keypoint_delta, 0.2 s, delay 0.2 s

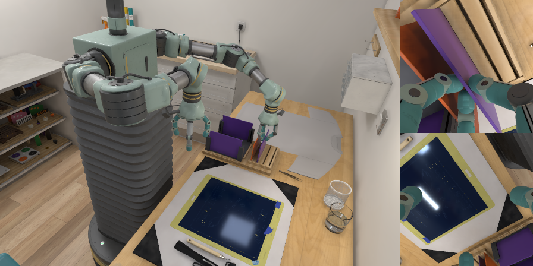R -6 537 773, 0 100 0, 4 0 100, 99, tips 0 -58 147, 50 28 147, -50 29 147. L 355 734 1083, 0 100 0, 90 0 -44, 7, tips 0 11 147, 10 -6 147, -10 -6 147. Base. Camera 1616, 3 56 83, 100 -5 0

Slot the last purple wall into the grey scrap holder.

R500500500500500496501500505t500500500i500500500m500500500 L501492500494500502506500496t500488493i483510489m516510490 B500500500
